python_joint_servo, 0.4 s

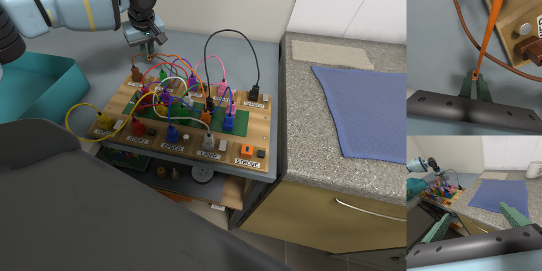R joints 96 110 -56 127 -31 41 -52, 413 -353 1100, 59 70 -40, 77 -64 1, 110. L joints 125 53 -100 73 78 -82 -100, 624 477 893, 14 25 -96, -85 53 1, 12. Torso joints 372. Base. Head 28 55. Camera 191 34 1262, 51 27 -82, 47 -88 0
right.servo_j([1.678, 1.925, -0.986, 2.212, -0.544, 0.716, -0.901])
right.gripper.move(0.110)
left.servo_j([2.176, 0.922, -1.748, 1.272, 1.365, -1.434, -1.753])
left.gripper.move(0.012)
torso.move(0.372)
base.move(0.000, 0.000, 0.000)
head.move(0.489, 0.961)

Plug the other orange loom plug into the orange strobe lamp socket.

right.servo_j([1.678, 1.926, -0.988, 2.213, -0.544, 0.715, -0.903])
left.servo_j([2.321, 0.862, -1.663, 1.099, 1.601, -1.702, -1.834])
left.gripper.move(0.000)
